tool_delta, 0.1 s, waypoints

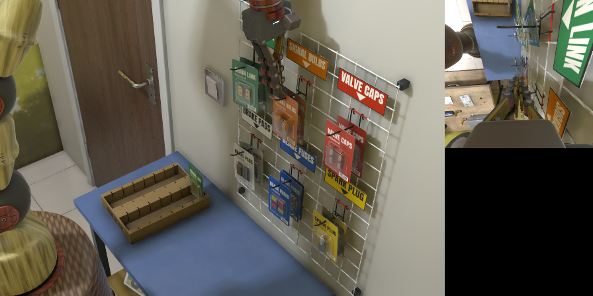R 107 681 1031, 15 98 -10, 80 -6 60, 0. Base. Camera 1249, -1 64 77, 100 1 0

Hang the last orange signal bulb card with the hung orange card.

R500505501497500500499 B500500500
